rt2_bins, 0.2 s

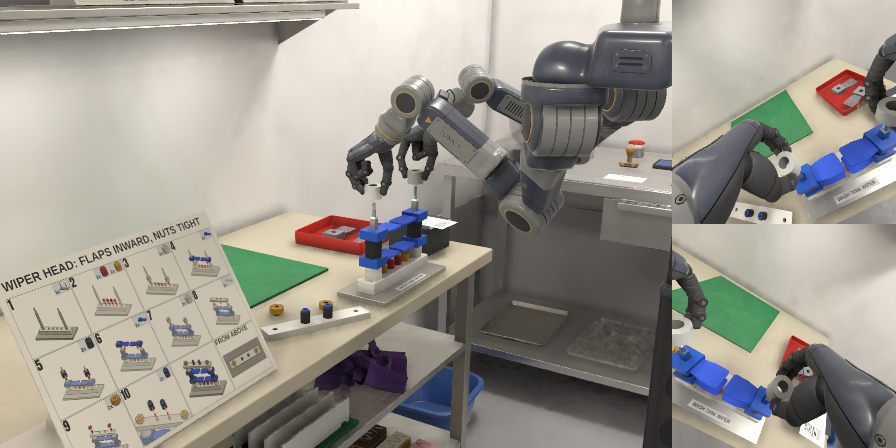R 521 -151 1117, 0 17 -99, 100 0 0, 29, tips 15 24 124, 24 68 126, 6 68 125, -10 42 56, -22 42 51. L 523 29 1119, 0 -18 -98, -100 0 0, 28, tips 15 -26 124, 24 -68 125, 7 -70 125, -10 -42 56, -22 -42 51. Base. Camera -304 1421 1509, 53 -80 -28, -83 -55 0

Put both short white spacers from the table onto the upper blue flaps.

0 128 128 123 131 128 128 219 128 128 128 128 128 128 128 128 128 128 128 128 128 128 128 127 128 124 132 126 128 219 128 128 128 128 128 128 128 128 128 128 128 128 128 128 128 128 128 128
